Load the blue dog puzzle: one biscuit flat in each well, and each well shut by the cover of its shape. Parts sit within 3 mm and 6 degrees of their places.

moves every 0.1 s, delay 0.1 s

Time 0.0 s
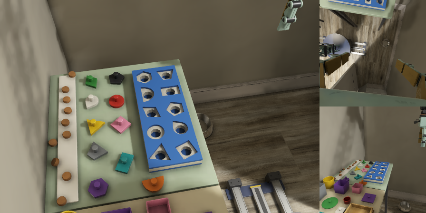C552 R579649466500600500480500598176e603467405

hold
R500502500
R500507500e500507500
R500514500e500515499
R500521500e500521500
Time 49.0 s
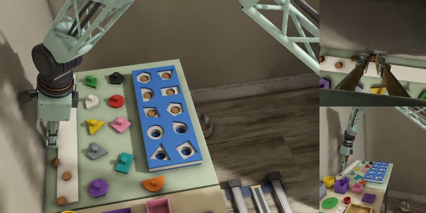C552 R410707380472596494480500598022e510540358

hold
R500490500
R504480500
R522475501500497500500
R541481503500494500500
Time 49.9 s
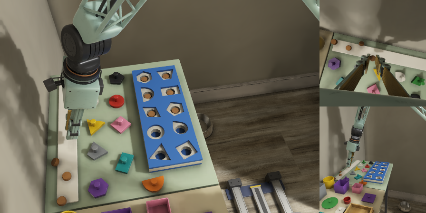C552 R433696382471595492470499595022e527521361

R558496503499493498500
R557497503499492498500
R559498504499492498500
R558498504499493497500
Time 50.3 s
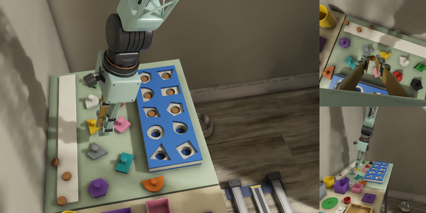C552 R457693385471595489460498592022e539512366

R558500503499493497500
R557502503500493498500
R551505502500493498500
R542506501499495498500
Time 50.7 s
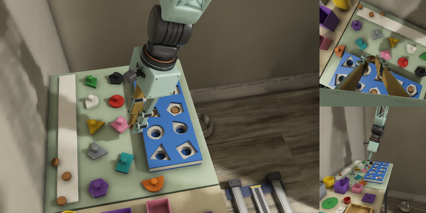C552 R481693387472595487452498587022e550507371

R527509501499497497500
R513511501499498497500
R504509500
hold
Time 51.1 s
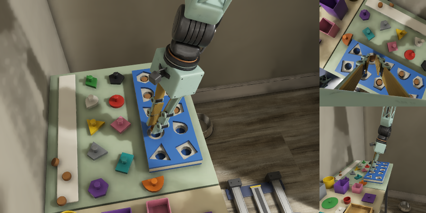C552 R491696388474595485448500585022e551508374

hold
hold
hold
R501503499
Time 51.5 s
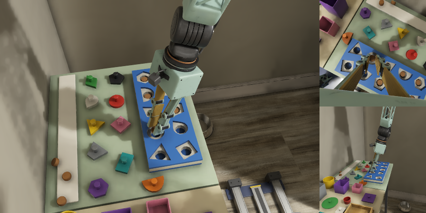C552 R491697388475596484448500585022e550508374

R501505499
R500505500
R500503501500500500511
hold
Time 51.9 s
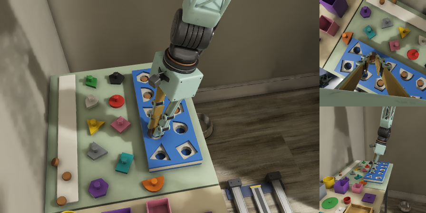C552 R491699387475596484448501585022e549509375

hold
hold
hold
hold
R495495498
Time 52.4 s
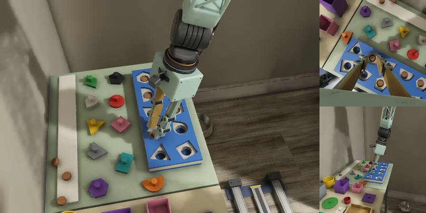C552 R491699388475596484448501585034e549509375

R487491496501502500500
R472490491501504500500
R458493487500505500500
R448495484500506499500
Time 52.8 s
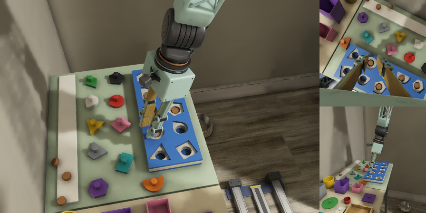C552 R480695384475596486452500588034e546508369

R447496483500507500500
R446497483501507501500
R446499484500507501500
R445500483500507501500
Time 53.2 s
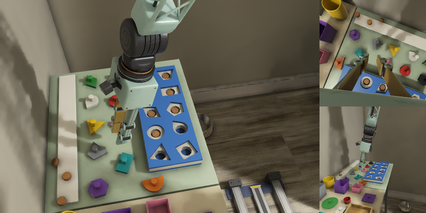C552 R458694377476596489461501592034e536513360

R445501483500507501500
R446502483500506501500
R446503484500506502500
R447504483500507502500
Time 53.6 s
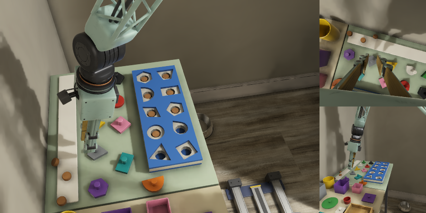C552 R436695369477597492470501595034e525521352

R448505483500507502500
R454508486500506502500
R463509488500505502500
R476510493
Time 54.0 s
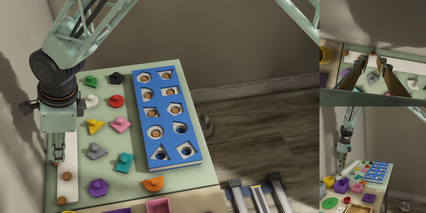C552 R417698363477597494479501598034e515530347

R489510496500501502500
hold
hold
hold
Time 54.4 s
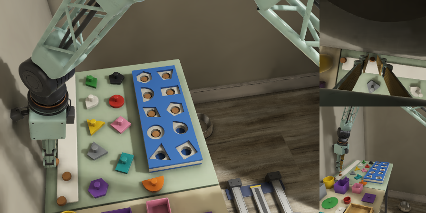C552 R414700362475597495479500598034e513532346

hold
R500507500
R500511499
R500513499
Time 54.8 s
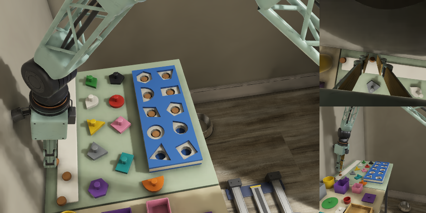C552 R414703362475597494479500598034e512533346

R500508500
R500504501
R500502500
hold
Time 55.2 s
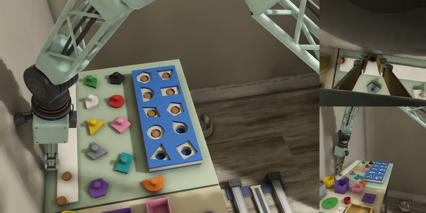C552 R414705362475597494479500598034e511535347

hold
R500500500500500500489
hold
hold
hold
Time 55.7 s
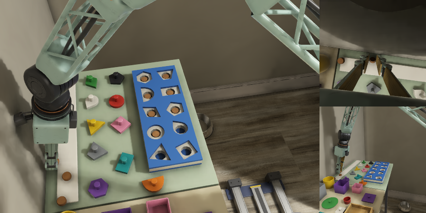C552 R414705362475597494479500598023e511535347

hold
hold
R502493501500499501500
R507486502500497502500
R519481505499494504500
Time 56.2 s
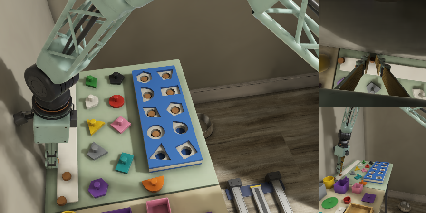C552 R415702362474596494478500597023e513532347

R529483508499492505500
R535485510498491505500
R535488510498491504500
R534492510497491504500
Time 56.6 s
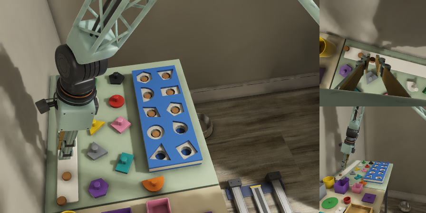C552 R428696366467594489466499594023e523522352

R535493510497490504500
R537494511497490504500
R538494510497490504500
R542494512497489504500
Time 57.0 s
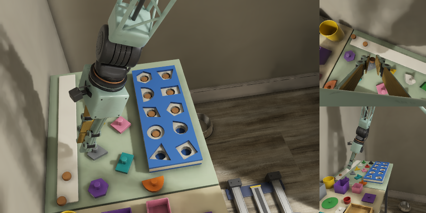C552 R444693371462591481454499589023e533516361

R548495513496487505500
R553495515495485505500
R554497516494485505500
R553499516494485505500
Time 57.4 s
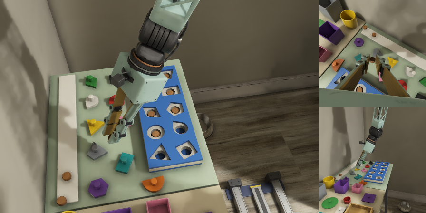C552 R464691378459586469438498578023e544513375

R554499516494485505500
R555499516493485504500
R554501516493485503500
R554504517493485503500
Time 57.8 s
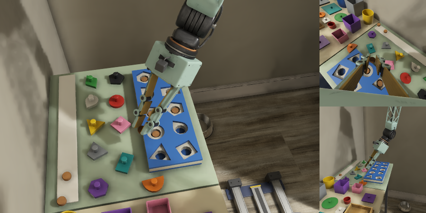C552 R487690385460579454423498564023e555514392

R553506516492485503500
R548508515493486502500
R541511513494487501500
R528513508495490500500
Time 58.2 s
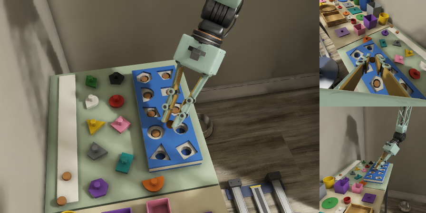C552 R506692392465572441413498549023e563522408

R515514505497494499500
R506511501499497499500
hold
hold
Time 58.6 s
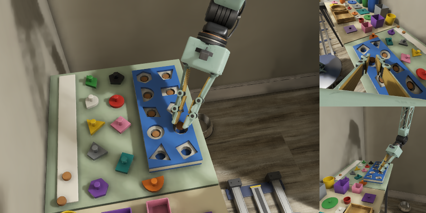C552 R511697393468570437411499545023e563527413

hold
hold
hold
R500503500
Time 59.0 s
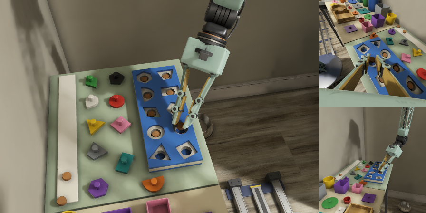C552 R511697393468571437410500545023e563527413

R500506500
R500506500
R501503500500500500511
hold
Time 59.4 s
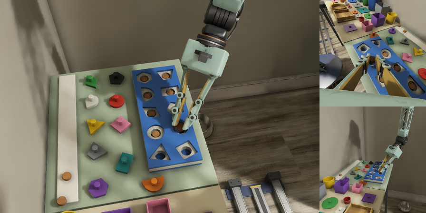C552 R511699393468571437410500545023e562528414

hold
hold
hold
hold
R494495498501502499500
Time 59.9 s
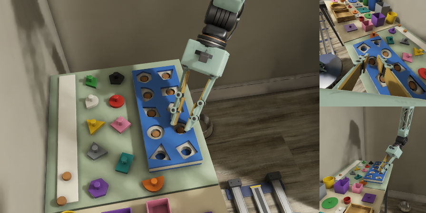C552 R511699393468571437410500545034e562528414

R487491494503504498500
R473490485506508496500
R460492479509512495500
R452494475510515493500
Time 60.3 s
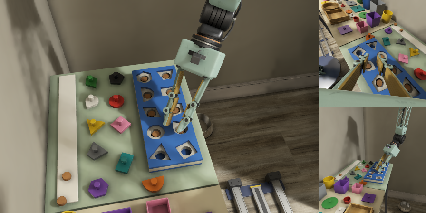C552 R500695388466577446416501554034e558520402

R451495475511516492500
R450497476510516492500
R451498476509515493500
R455499478508514493500
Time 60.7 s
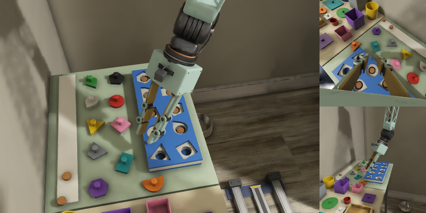C552 R480694377466587465430502571034e547512379

R458499480508513494500
R461499482507512494500
R466500484505510495500
R469501487504509495500
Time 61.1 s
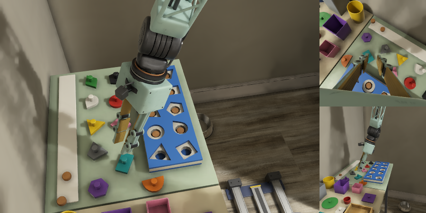C552 R464694369471593478443501582034e539511362

R472501488504509495500
R472501487504508495500
R472501487503508496500
R472501488503508496500
